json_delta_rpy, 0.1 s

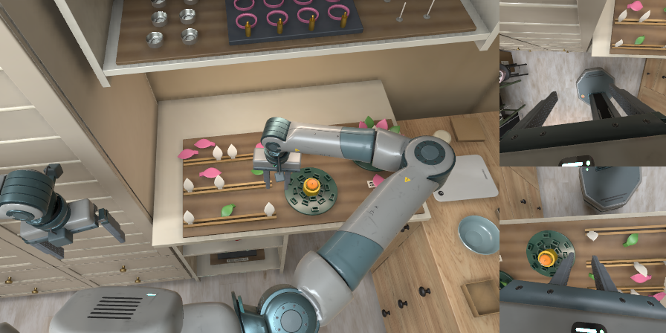R 472 -351 117, -2 -2 -100, 36 93 -2, 44. L 344 139 322, 0 0 -100, 0 -100 0, 128. Base. Camera -17 -174 1120, 50 -10 -86, -26 -97 -4

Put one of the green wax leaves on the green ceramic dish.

{"right": {"position": {"x": -0.1, "y": 27.9, "z": -2.1}, "rotation": {"roll": -0.1, "pitch": 0.1, "yaw": -5.7}}}
